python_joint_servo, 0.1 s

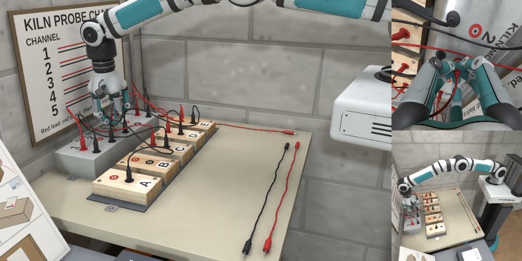R joints -12 71 42 -5 68 33, 779 137 91, 0 -9 -100, 95 -32 3, 5, tips 0 -12 145, 12 -4 143, 5 10 145, -6 7 144, -9 -3 144. Torso joints 767. Base. Camera 34 858 468, 50 -78 -38, -84 -54 0
arm.servo_j([-0.216, 1.234, 0.733, -0.094, 1.194, 0.575])
arm.gripper.move(0.005)
arm.move_thumb(0.000, -0.012, 0.145)
arm.move_index(0.012, -0.004, 0.143)
arm.move_middle(0.005, 0.010, 0.145)
arm.move_ring(-0.006, 0.007, 0.144)
arm.move_little(-0.009, -0.003, 0.144)
torso.move(0.767)
base.move(0.000, 0.000, 0.000)

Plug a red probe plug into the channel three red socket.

arm.servo_j([-0.216, 1.242, 0.733, -0.093, 1.187, 0.575])
arm.gripper.move(0.006)
arm.move_thumb(0.000, 0.005, 0.133)
arm.move_index(-0.007, 0.003, 0.129)
arm.move_middle(-0.009, -0.012, 0.126)
arm.move_ring(0.008, -0.010, 0.127)
arm.move_little(0.013, 0.005, 0.127)
